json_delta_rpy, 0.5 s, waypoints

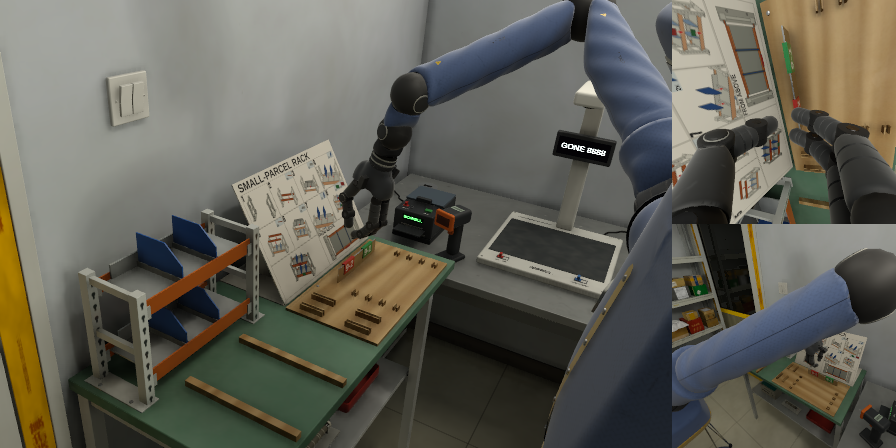R 732 -376 135, 29 1 -96, -93 25 -28, 15, tips 0 -19 176, 15 19 178, -15 18 178. Base. Camera 150 787 769, 43 -79 -44, -86 -51 6

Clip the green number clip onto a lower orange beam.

{"arm": {"position": {"x": -15.0, "y": -81.5, "z": -64.5}, "rotation": {"roll": -5.2, "pitch": -2.7, "yaw": 13.9}, "thumb": {"thumb_x": 0.0, "thumb_y": -0.3, "thumb_z": 0.1}, "index": {"index_x": 0.0, "index_y": -0.8, "index_z": 0.4}, "middle": {"middle_x": 0.0, "middle_y": 0.1, "middle_z": -0.1}}, "base": {"forward": 0.1, "left": 0.1, "turn_left": 0.0}}
